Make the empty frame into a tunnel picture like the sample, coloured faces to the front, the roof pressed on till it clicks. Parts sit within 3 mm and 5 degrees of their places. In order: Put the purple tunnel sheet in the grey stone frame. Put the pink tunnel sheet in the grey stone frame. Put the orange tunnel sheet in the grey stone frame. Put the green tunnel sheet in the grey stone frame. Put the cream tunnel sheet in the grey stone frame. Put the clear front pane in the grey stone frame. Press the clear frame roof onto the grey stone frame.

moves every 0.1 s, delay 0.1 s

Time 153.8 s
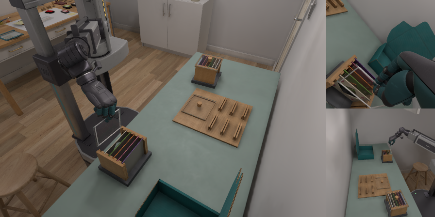C543 R450624371491598482587499450000t515542621i522554621m506553622r492529568l483528572e424581414

hold
R501505499499497498500
R500508499499495497500
R500509499499496497500
R501508500500498499500
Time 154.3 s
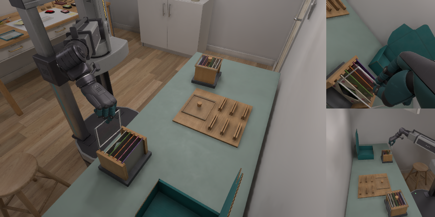C543 R450627371496598481589495454000t515542621i522554621m506553622r492529568l483528572e421583413

R502507502
R503506503
R503506502
R501508499501500500500
R498512494504500498500
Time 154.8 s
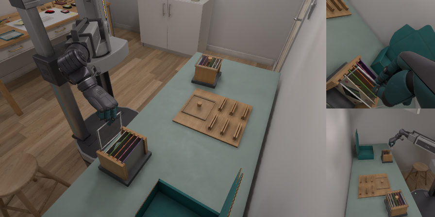C543 R450631371496598482589496455000t515542621i522554621m506553622r492529568l483528572e422587414

R496514490507500496500
R497510492506500496500
hold
hold
hold
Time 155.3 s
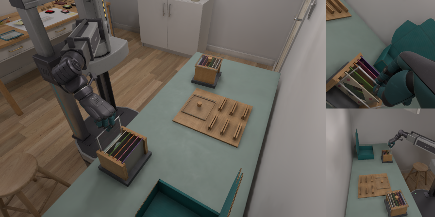C543 R449635369500599489589495454000t516542621i522554621m506553622r492529568l483528572e419590408

R500513501497500497500
R499527502495500492500
R499536503493500488500
R498537502491500485500
R498531502490500483500
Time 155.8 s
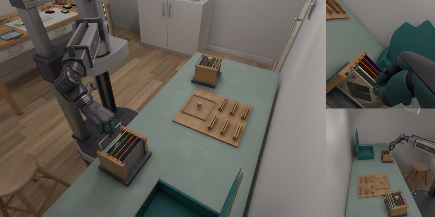C543 R449648370515597479587477456000t516543621i523554621m506553623r492529568l483528572e413606414

R498522501491501484500
R499513500494501490500
R500507500
hold
hold
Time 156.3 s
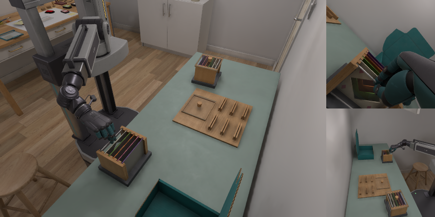C543 R449654370529591471582460458000t515543621i523555621m507554623r492529568l483528572e408617418

hold
R501500500499500498500t503522488i498488495m499487493l501500500
R501501500498500496500t500501500i500501500m500501500l500500499
R500501500497500496500t500499500m499500500l501500500
R499500500497500496500m498500500l501500500
Rt500499499i500499500m499500499r500500501l501500500
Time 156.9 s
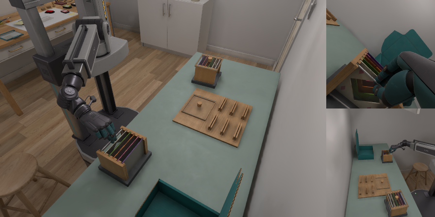C543 R449654370533589468580456459001t516542621i523558622m508556624r492529568l482528571e406619419

Ri499500500
R501500500t500497500i499502501m499503499
Rt500497500l501500500
R501499500t500496500i500503500m499504499
R500493500t500493501i501506501m500505500r500500503l500502501
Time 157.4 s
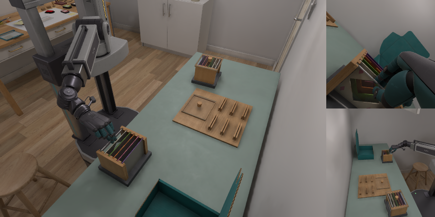C543 R448654370534588467579454459006t516538621i522560622m507559623r492529568l482527572e406619419

R500487501t500491501i501510500m500507500l501502500
R505480503t500489501i501512500m500509500r499500503l501502497
R515477505t500488501i501513500m500510500r499501503l501502498
R534481509501500500500i501508499m500508500r499501503l501502500
R552488514i500503499l501502500
